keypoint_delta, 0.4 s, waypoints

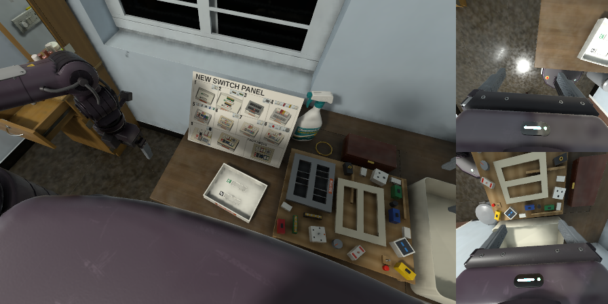R 560 503 186, 0 100 0, 34 0 94, 110. L -302 571 336, 0 100 0, 94 0 -34, 110. Base. Head 20 60. Camera 808, 0 87 49, 100 0 0

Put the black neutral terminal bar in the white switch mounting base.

R499499499500500501500500501 L499500499499500500499500500 B525500508
